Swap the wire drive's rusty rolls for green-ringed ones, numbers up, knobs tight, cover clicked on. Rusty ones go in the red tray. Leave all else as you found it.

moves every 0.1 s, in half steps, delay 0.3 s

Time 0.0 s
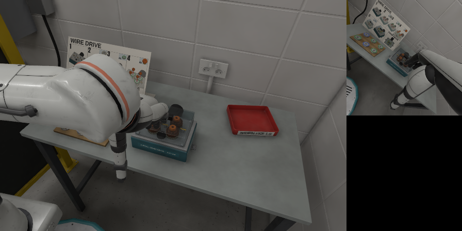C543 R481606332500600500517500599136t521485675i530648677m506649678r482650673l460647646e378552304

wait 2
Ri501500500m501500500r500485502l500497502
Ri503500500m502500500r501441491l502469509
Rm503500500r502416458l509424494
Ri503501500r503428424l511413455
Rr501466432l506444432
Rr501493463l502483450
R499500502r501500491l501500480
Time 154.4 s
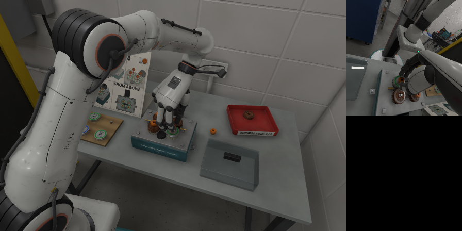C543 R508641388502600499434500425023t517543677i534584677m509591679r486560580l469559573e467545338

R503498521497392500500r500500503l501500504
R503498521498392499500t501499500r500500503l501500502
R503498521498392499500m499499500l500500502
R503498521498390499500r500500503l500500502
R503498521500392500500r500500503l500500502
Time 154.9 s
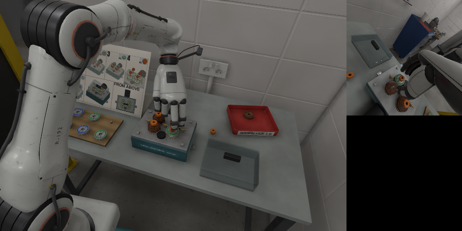C543 R509639394500600499521499402054t520529677i534604678m509605678r486558588l469557581e455540338

R502504520500400500500r500500503l501499501
R501526514501424498500l501499501
R501548508503450500500
R500554503503476500500
R500546500
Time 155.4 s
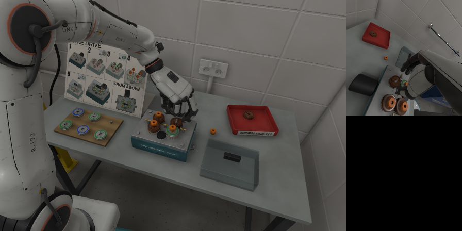C543 R510639400501600498594499466054t521529677i534604678m509604678r486558593l469556584e445531321

R498526499
hold
hold
hold
hold
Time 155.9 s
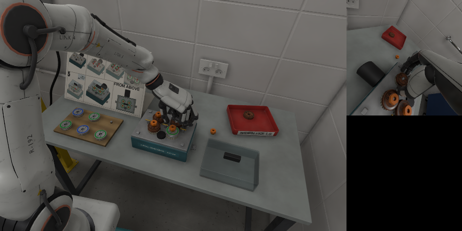C543 R511651401501600498599499489054t521529677i534604678m509604678r486557594l470556584e445531320

hold
R501500498
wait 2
R500498500i499499500
Rt500505500i499495500m500495500
hold
Rt500505500i500495500m500495500
Rt500499500i500495500m500495500
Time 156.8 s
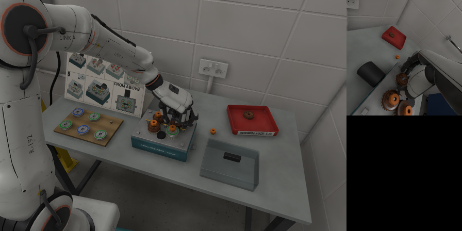C543 R511651401501600499599498489053t521529677i534603678m509604678r486557594l470556584e445531320

Ri500495500m501500500
Rt500501500i500499500m500499500
Rt501510498i500498499m500497498r500500498l500500499
Rt501518496i499494498m500493497r500500496l501500496
Rt502522495i499491498m500490497r500500496
Rt501520496i499491498r500500496l501501496
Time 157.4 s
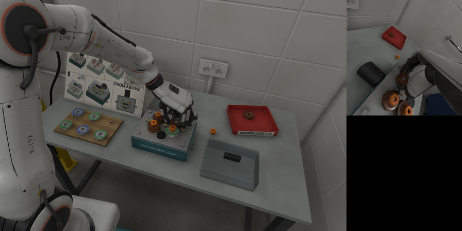C543 R511651401501600499599498489046t521531677i533597678m509599678r486557594l470556584e445531320

R500484497r500500496l501501496
R500462497502500501500i499491498r500501496
R506444499502498501500r500501496l500501497
R512438502502494501500r500501496l500501497
R537450512500476500500
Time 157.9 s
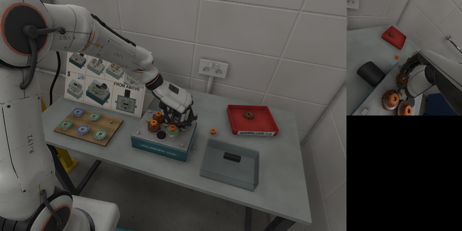C543 R511650401501600499599498489042t521534676i534597678m509598678r486557588l470556579e445531320

R574466527499450502500r500501496l500501497
R592482537499438502500
R588492534502440501500
R579496529503446500500t502519496r499502498l500501498
R570496525504452498500
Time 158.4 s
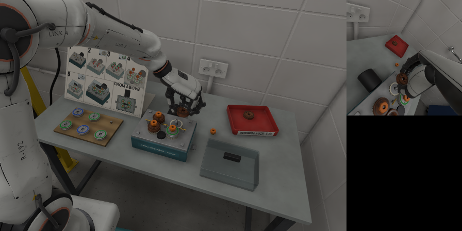C543 R519637405500600499600500509042t521534676i534597678m509598678r486558582l470558575e445529314

R562496523505458497500
R556496520505464497500
R551496517504468498500
R550496518503468500500
R552496519504466498500
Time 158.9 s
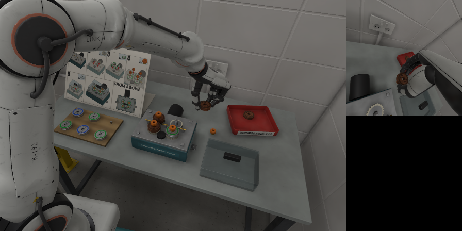C543 R540636413500600498583501556042t522535676i534597678m509598678r486560579l469559572e455532318

R554498519503464500500
R557500519503462500500
R559500523504460501500
R562504525504458501500
R566506526503456500500
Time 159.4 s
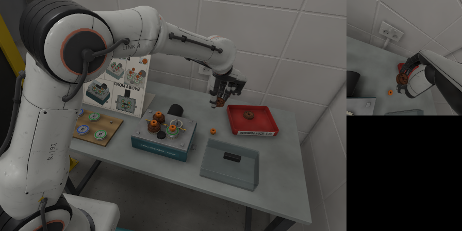C543 R554636418501600498560501580042t522535676i534597678m509598678r486560579l469559572e467538324

R563512524503458500500
R553518521504464501500
R543522517503470503500
R540522515502472501500
R535536514503476500500
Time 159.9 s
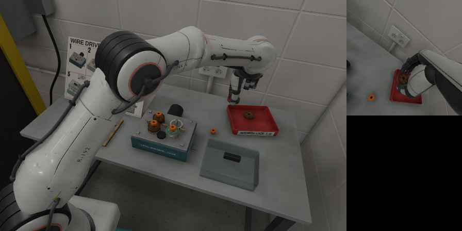C543 R572638426501600498524501597042t522535676i534597678m509598678r486560579l469559572e487554333

R528566510503480500500
R519580505502488501500
R509574502
R500546500501500498500
R497518497
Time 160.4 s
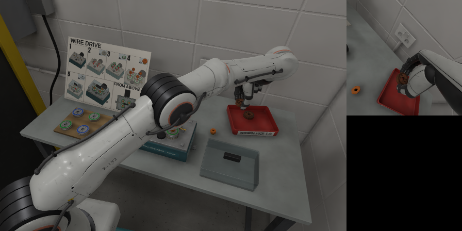C543 R582648430501600499498501600042t522535676i534597678m509598678r486560579l469559572e502579340

hold
hold
hold
hold
hold
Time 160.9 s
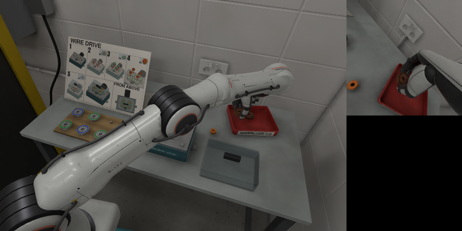C543 R584660430500600499496501600042t522535676i534597678m509598678r486560579l469559572e504585341

R496496499
hold
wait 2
R500508497
R502522494
R502530494
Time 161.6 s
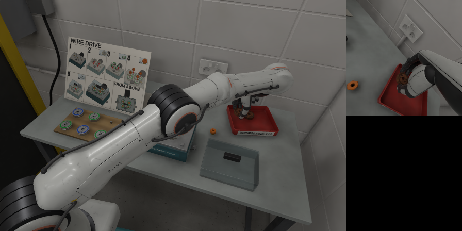C543 R583660430501600499496501600042t522535676i534597678m509598678r486560579l469559572e504585341

R500528497
R497524500
R498520499
R498510499
hold
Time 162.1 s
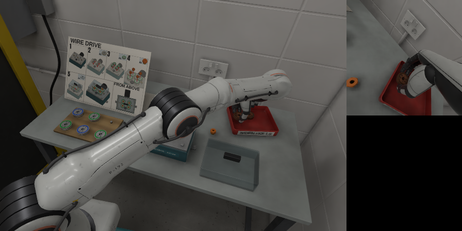C543 R584667430500600499496501600042t522535676i534597678m509598678r486560579l469559572e505587341

hold
hold
Rt501514497i499493498m500492497r500501500
Rt500505499i500498499m500497499r500501500
R498494499t500499500i500501500m500501500r500499500
Rt500499500r500499500
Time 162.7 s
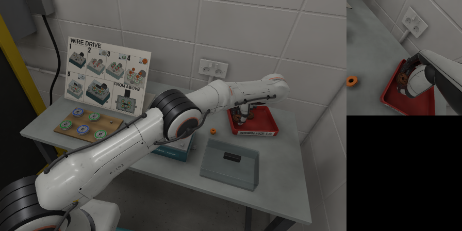C543 R584670430501600499496501600042t522535676i534597678m509598678r486560579l469559572e506588341

R497494497t500499500i500502500m500502500
R497490497t500498500i500503500m500502500
R498468499t500495500i500507500m500506500r500500502l500499502
R498442499m500505500r500499502l501496504
R497412497t500497500r500498509l500499506
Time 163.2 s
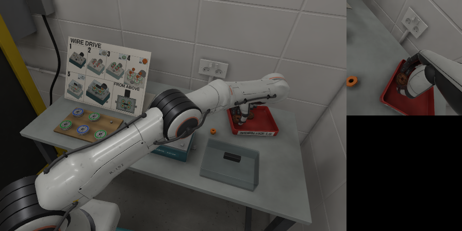C543 R584669430501600500496501600046t521532677i534599678m509600678r486560580l469559572e505588341

R493396496r500498506l502497506
R475396495500502500500l501499508
R456410490500506500500r500500503
R442434488500510500500r500500503l500501504
R435464485499510502500r500500503l500500502
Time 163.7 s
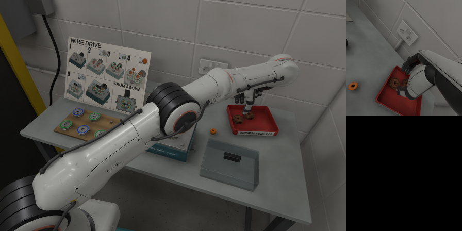C543 R584649430501600500496500600056t521528677i534605678m509605678r486558587l469556579e504583340

R427482484499510502500r500500503
R423484480500512500500r500500503
R411488478500514500500r500500503
R401494478499514502500
R385498475499516502500
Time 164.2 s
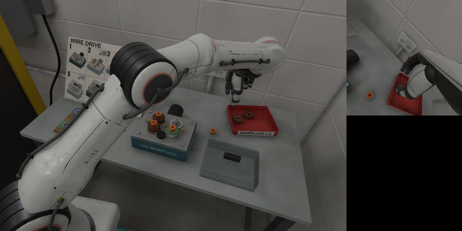C543 R567637426501600500506500600057t521528677i534605678m509605678r486557591l469555584e489557334

R375498472499520502500
R368498468497520500500
R365498469497520500500
R369500470497520500500
R368500471499520502500
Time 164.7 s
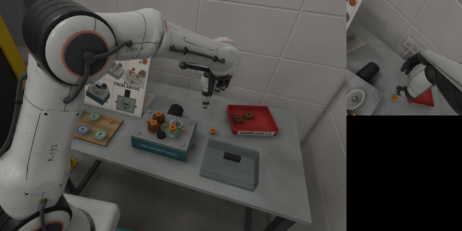C543 R537636420501600501523499597057t521528677i534605678m509605678r486557594l469555584e466537322

R378500474499518502500
R393500476497516503500
R404500478497514503500
R410500480497512500500
R412500481497512500500
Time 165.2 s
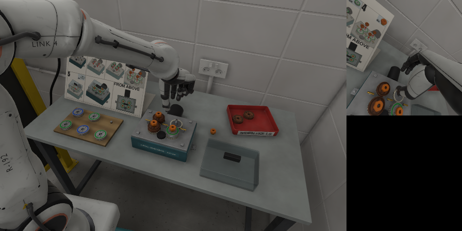C543 R502636413502600501542498591057t521528677i534605678m509606678r486557594l469555584e442527305

R412500481497514503500
R409500482497514503500
R400500480497516500500
R394502477497518500500
R387506476499518502500
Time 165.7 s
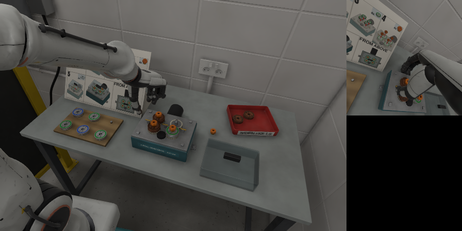C543 R477637407501600501554498584057t521528677i534605678m509606678r486557594l469555584e433526290

R383514475499518502500
R387528476497518503500
R397546480496516502500
R422566485496512502500
R455584491497506503500
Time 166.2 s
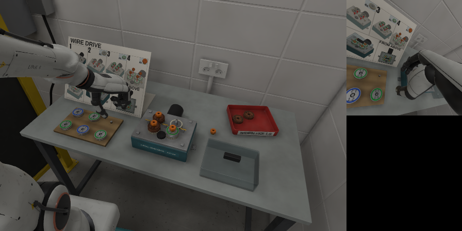C543 R446639401502600502568497573057t521528677i534605678m509606678r486557594l469555584e436527281

R481588495497502503500
R496576499
R500556500
R503524500
R503504500
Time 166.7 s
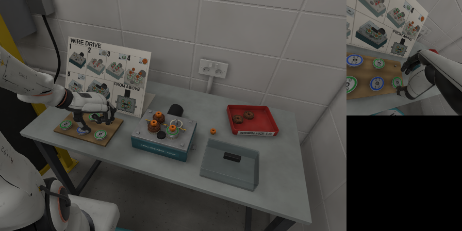C543 R431658398502600501573498568057t521528677i534605678m509606678r486557594l469555584e434526296

hold
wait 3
R503500500
R504500501
hold
hold
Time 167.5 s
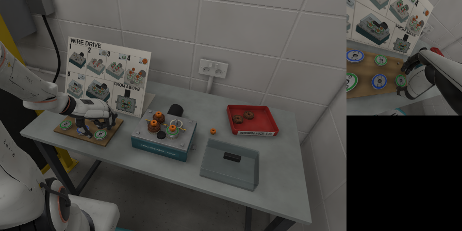C543 R431664398502600501573498568057t521528677i534605678m509606678r486557594l469555584e432527302

hold
R503500497
R504502495
R504506495
R504508495
R504508495
R503508497
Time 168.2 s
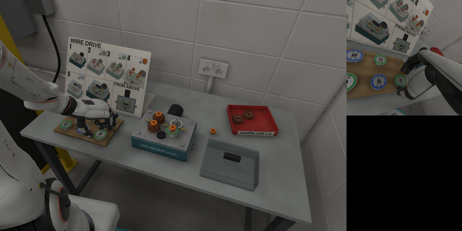C543 R432664398502600501573498568057t521528677i534605678m509606678r486557594l469555584e432527302

R501510498
R501510498
R501508498
R500508500
R500508500
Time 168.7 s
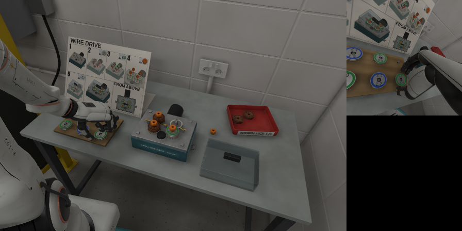C543 R433667397502600501573498568057t521528677i534605678m509606678r486557594l469555584e432527304

R501508498
R501498498
hold
hold
R501500498
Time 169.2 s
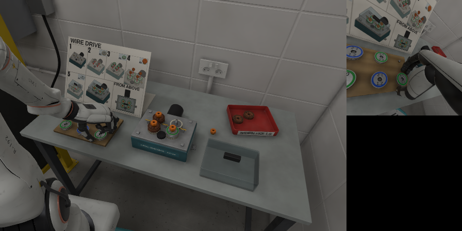C543 R432668397501600501573499568056t521528676i534605678m509606678r486557594l469555584e431527306

hold
hold
Rt500505500i500495500m500495500
hold
Ri500495500m500495500
Rt500504500i500495500m500495500
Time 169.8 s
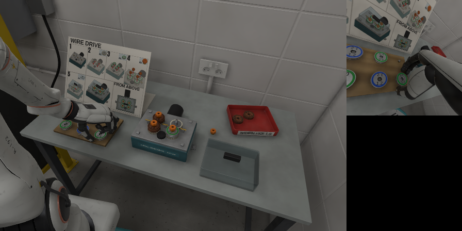C543 R432668397501600501573498568056t521528677i534605678m509605678r486557594l469555584e431527306

Rt500504500i500495500m500495500
Rt500504500i500495500m500495500
Rt500503499i499498499m500498499
Rt501511498i499496499m500496498r500500497l501501498
Rt501519496i498492498m500493497r500500496l501501496
Rt502521495i499491498m499491497r500500496
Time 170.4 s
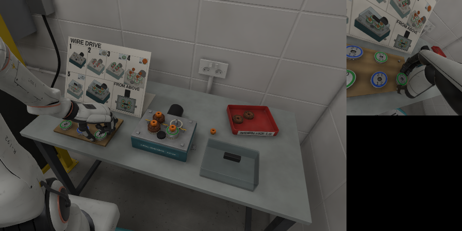C543 R432668397501600501573498568044t521532677i534597678m509597678r486557594l469555584e431527306

R503486500t501521495i499490498m499490497r500500496l501501496
R503460500i499489498r500500496l501501497
R502430501m500490497r500500496l501501497
R503408500500502500500r500501496l500501497
R518400500500508500500
R548406501499516502500r499501496l500501497
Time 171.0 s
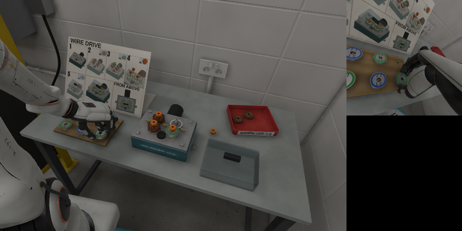C543 R433665397502600501573498568041t521534676i534598678m508597678r486557588l470557579e432527302

R580426504499524502500
R603448507500530500500r499501497l500501497
R614468506498536499500
R623480506500540497500r500502498
R625490505500540497500
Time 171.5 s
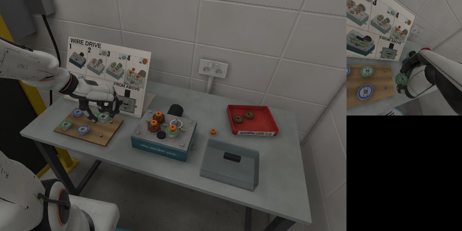C543 R442641397501600501581499559041t521534676i534597678m509597678r486558582l470558574e437527285

R628496505500540497500
R630498506499540494500
R630498506499542494500
R627500507501542496500
R623504506501538496500
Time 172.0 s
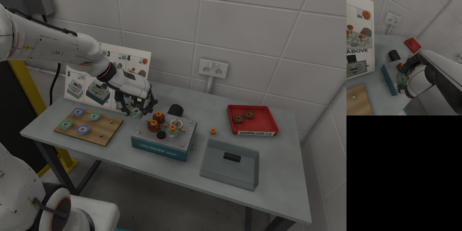C543 R475636399499600500596501527041t521534676i534597678m509597678r486560580l469559573e435526293

R596514504499530494500
R558530502499520494500
R526532500
R508516499
hold
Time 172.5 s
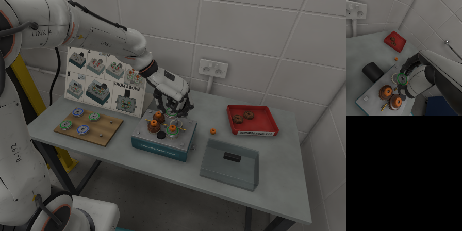C543 R507638401500600500600500493041t521534676i534597678m509597678r486560580l469559573e441528311

R500498497
hold
hold
hold
hold
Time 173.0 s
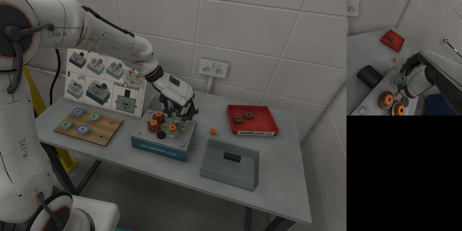C543 R511642401501600500599498489041t521534676i534597678m509597678r486560580l469559573e443529315

R498496499
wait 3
R498500499
R498504499
R498508499
R498508499502502501500
R498508499
R500508497500500500500
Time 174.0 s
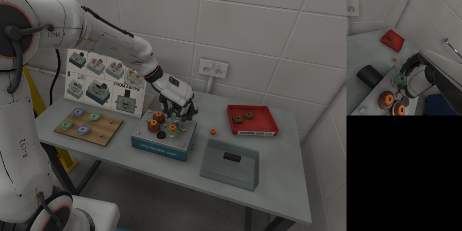C543 R511643401502600500599498489041t521534676i534597678m509597678r486560580l469559573e443529315

R500510497
R500510500
R500508500
R498508499
R500508497
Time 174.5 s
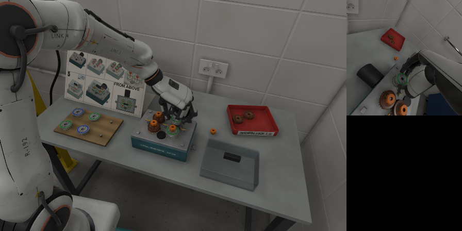C543 R510646401501600500599499489041t521534676i534597678m509597678r486560580l469559573e444530317

R498510499
R498510499
R498508499
R498506499
R498504499
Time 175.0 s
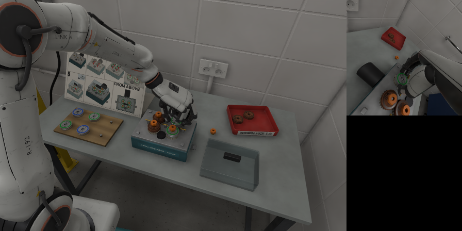C543 R510649401501600500599499489041t521534676i534597678m509597678r486560580l469559573e444530319

Rt503519496i498489497r499501499
R500498500500500500500
hold
hold
hold
hold
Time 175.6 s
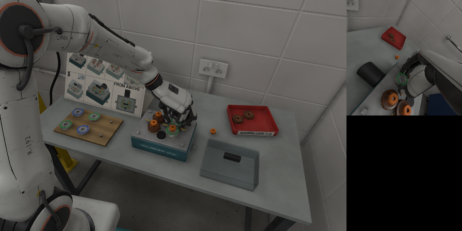C543 R511650401502600500599498489041t521534676i534597678m509597678r485561580l469559572e445530319

hold
R498498499t503519496m500491497
Rt501509499i499495499m500496499
R498498499499500502500t499500500i500499500m500499500
R498496499t500499500i500501500m500501500
Rt500498500i500501500m500502500
R498496499t500498500i500502500m500502500
R498492499t500497500i500503500m500503500
R498478499i500503500m500503500
R498462499500504500500r500499501l500499501
